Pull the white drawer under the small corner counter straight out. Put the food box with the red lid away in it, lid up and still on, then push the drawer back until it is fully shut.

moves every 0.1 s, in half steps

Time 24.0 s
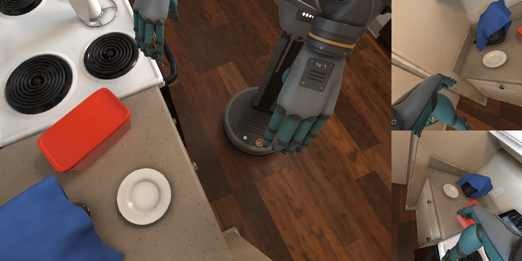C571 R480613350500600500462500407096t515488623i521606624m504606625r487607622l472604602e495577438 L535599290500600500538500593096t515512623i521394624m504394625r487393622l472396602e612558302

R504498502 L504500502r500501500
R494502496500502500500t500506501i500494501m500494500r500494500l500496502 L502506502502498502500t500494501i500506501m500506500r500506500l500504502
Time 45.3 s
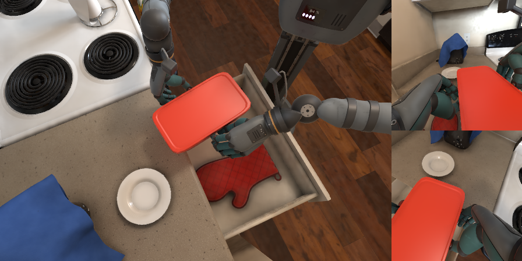C571 R488647326557582496423551461038t515520624i521573625m504573625r488574621l472576609e476619401 L513647298446579529569521570008t514461622i519438625m504439625r488436622l472434609e620600288

R594506504498508498500i501502500e503514484 L573498521515518479500t501506501i501501500m500499500
R590518502498508498500 L567510521515516481500t502505501
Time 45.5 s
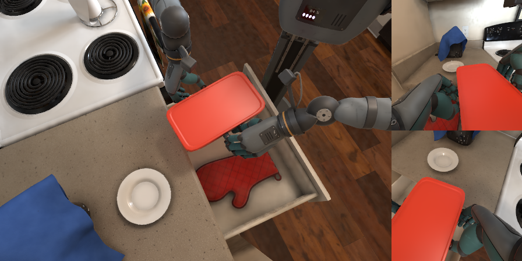C571 R495647327557582495423551462038t515520624i521573625m504573625r488574622l472576609e476619401 L519647298453582534572514568010t513463623i519437625m504438625r488436622l472434609e625591288

R572538501 L553528522513512485500t502504501i501500500m500499500
R548556497498504500500 L533550520509510491500
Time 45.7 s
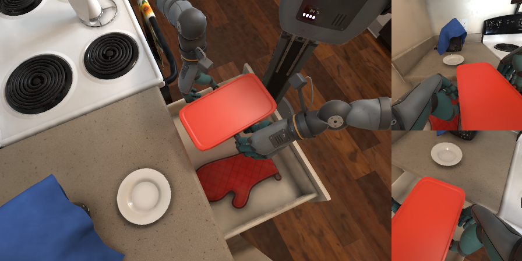C571 R505651328557582494422551464038t515520624i521573625m504573625r488574622l472576609e477622400 L528651298461583540575504566012t512465623i519437625m504438625r488436622l472434609e627586289

R528570496 L515566521506508494500t503503501
R514576495t510500501 L503572520
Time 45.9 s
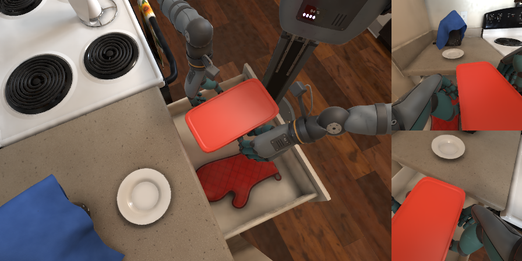C571 R508659328557582493422551465038t515520624i521573625m504573625r488574621l472576609e478625402 L531658298464584541576501565013t512465623i519437625m504437625r488436622l472434609e627590288

R508576495 L497574522t503502501i502501500
R506576494e522538505 L495574522
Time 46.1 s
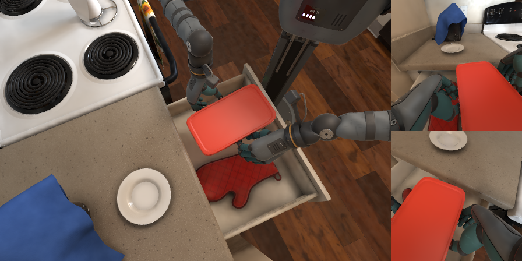C571 R508668328557582493422552465038t515520625i521573625m504573625r488574622l472576609e479627404 L531667298465584542576500565013t512465623i519437625m504437625r488436622l472434609e627598288

R506576494i502501500e524542504 L495574522t503501500i502502500
R506576494 L495574522
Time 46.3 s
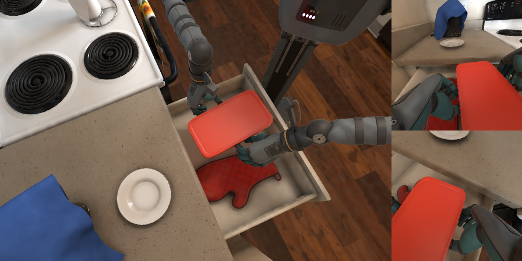C571 R508676328557582493422552465038t515520625i521574625m504573625r488574622l472576609e482631405 L531675298465584541576500565014t512465623i520436625m504437625r488436622l472434609e626606288

R506570494 L495568522
R506564494 L495562522
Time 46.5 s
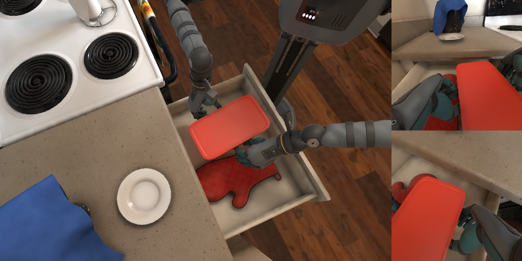C571 R508684328557582493422552465038t515521625i521574625m504573625r488574622l472576609e484634406 L531684298465584542576500565014t512466623i520437625m504437625r488436622l472434609e626612290

R507554492t509500500 L495552522t503498500i501503500m500501500
R507544492 L495542522t503497500i501504500
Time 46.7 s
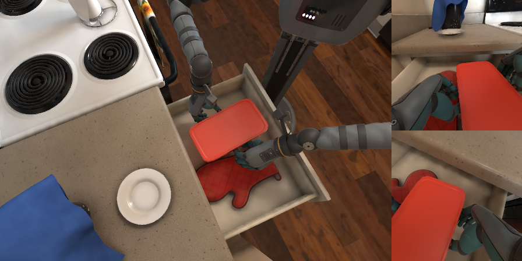C571 R508690328557582493422552465038t515521625i521574625m504573625r488574622l472576609e485636407 L531689298465584542576500564014t512466623i520437625m504437625r488436622l472434609e625618291

R507532492i501500501 L495532520i501504499
R507524492 L493522520t503499500
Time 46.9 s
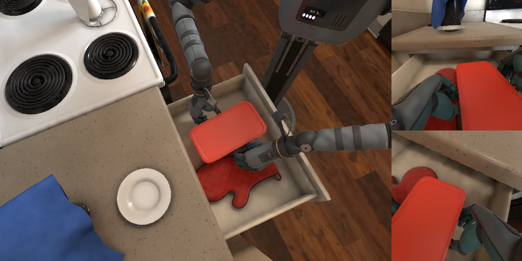C571 R508695328557582493422552465038t516521625i521574625m504573625r488574622l472576609e486637407 L531694298465584542576500564012t513464623i520436626m504438625r488436622l472434609e625621292

R507520492t509499500 L493516520t502501500i501503499
R507516492t509499499 L495514522t502502501i501502500m500499500
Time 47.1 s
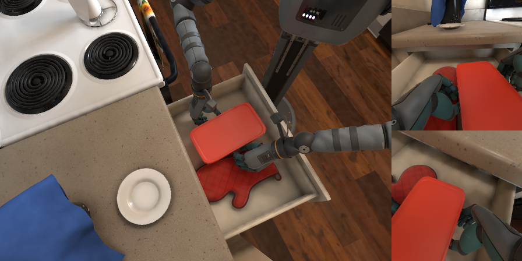C571 R508697328557582493422552465038t515521625i521573626m504573625r488574622l472576609e487638407 L531696298465584542576500564012t513464623i520436625m504438625r488436622l472434609e624622293

R507510492 L495510520t502503501
Rt509500499i500501500 L495506520
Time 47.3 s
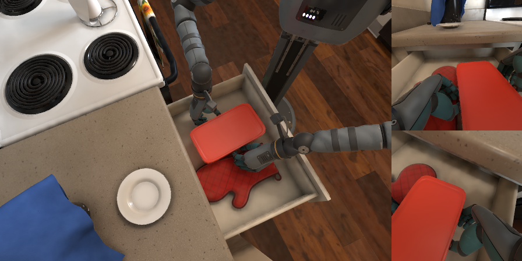C571 R508699328557582493422551465038t515520624i522573626m504573625r488574622l472576609e488639407 L531697299464584542576501564012t513465623i520437625m504438625r488436622l472434609e624623293

hold
Lt503503501i501501500
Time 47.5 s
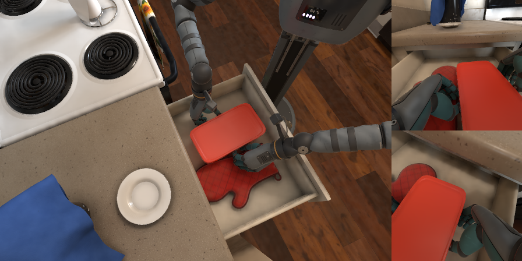C571 R508699328557582493422551465039t515519624i521573626m504573625r488574622l472576609e488639407 L531698299465584542577500564013t512465623i520437625m504437625r488436622l472434609e624624293

Rt509501501i500501500
R507498492
Rt509498501i500505500m500503500r500503500l500503500 Lt503503501i501500500
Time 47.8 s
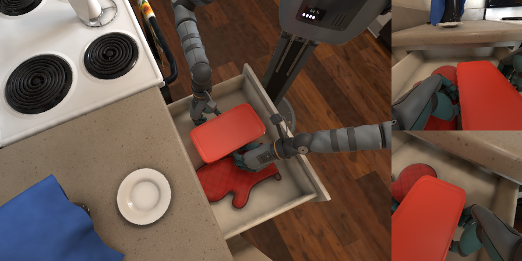C571 R508699328557582493422551464039t515519624i521573626m504573625r488574622l472576609e488639407 L531698299465584542577500564013t512465623i520437625m504437625r488436622l472434609e624624293

R502498502t509497501i500507500m500504500r500504500l500504500 L499498510t503504501m500499500r500499500l500499500
R497498510t509497500i500507499r500503500 L506498500t503507501i501498500m500497500r500498500l500498500
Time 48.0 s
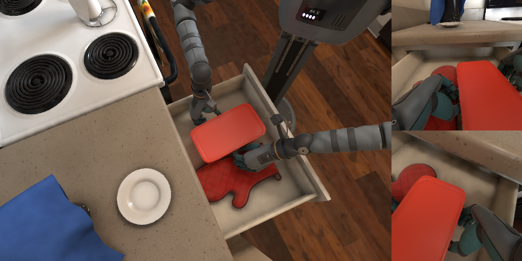C571 R508699329557582492422551464046t518516625i521578626m504576626r488577621l472579609e488639408 L531698298465583542577500564014t513466623i520437625m504437625r488436622l472433609e623623293

R493496516i500503500 L511496489t502508501i501496500m500496500r500496500l500497500
R493492518i500499500 L513490481t502507501l500497500
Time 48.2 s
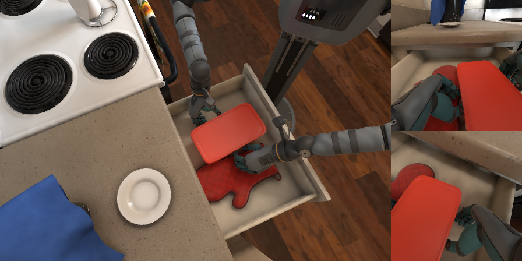C571 R507699330557582492422551465048t523516625i521580625m504577626r487578621l472580609e487637409 L532698297465583543578500563023t515472624i521434625m504434625r488433622l472432609e623622292

R495476514t500499500 L511476485
R497458508t495500500i500498500 L506460494
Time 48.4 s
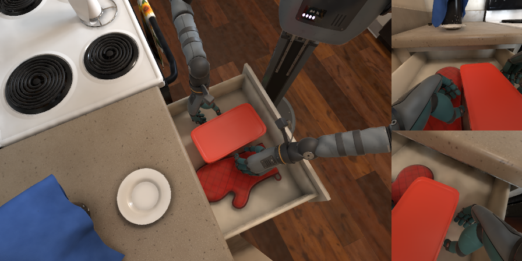C571 R506695331557582492422551465047t523515625i521578625m504577626r487578621l472580609e486635411 L533694295465583543578500563026t515474624i521433625m504433625r488432622l472430609e624619291

R498436506t493501500 L504440500
R499416508t493501500 L504422502
